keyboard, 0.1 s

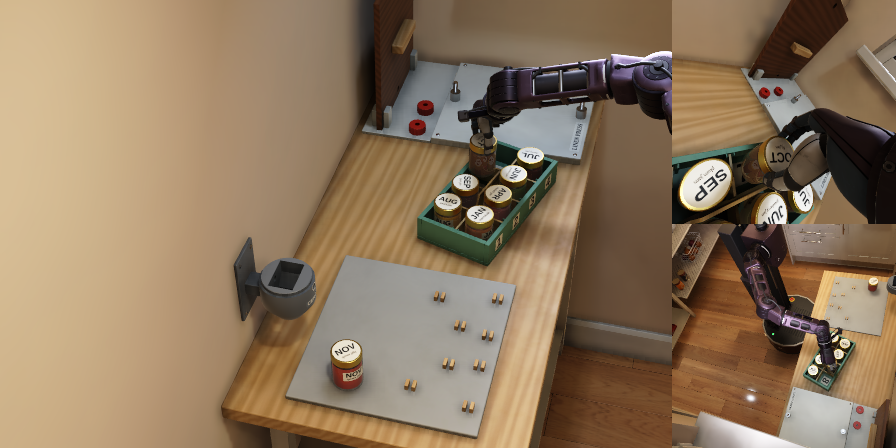R 222 1282 1679, 0 100 0, -14 0 99, 46, tips 12 10 105, 20 68 105, 5 68 105, -9 36 47, -18 35 43. Base. Camera 1417, -3 66 75, 100 4 0

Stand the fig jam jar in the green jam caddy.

> f6 x15
